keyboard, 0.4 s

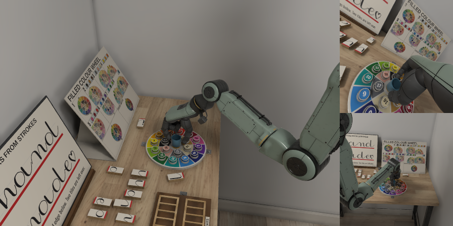R 40 761 887, 0 100 0, -93 0 36, 27, tips 19 24 149, 20 88 150, 8 53 89, -13 48 80. Base. Camera 815, 1 59 81, 100 -2 0

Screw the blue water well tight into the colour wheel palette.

> w1 q31
